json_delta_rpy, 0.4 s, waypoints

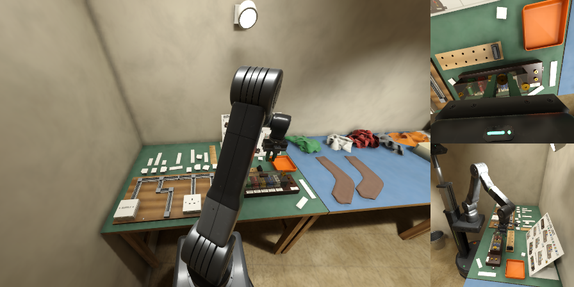R 467 -344 160, 0 -1 -100, -7 -100 1, 22. Base. Camera -82 -7 704, 79 -6 -61, -7 -100 0

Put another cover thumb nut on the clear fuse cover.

{"arm": {"position": {"x": -19.2, "y": 43.3, "z": 19.9}, "rotation": {"roll": 0.5, "pitch": -0.1, "yaw": 39.3}, "grip": 0.12}, "base": {"forward": 0.0, "left": 0.1, "turn_left": 0.0}}
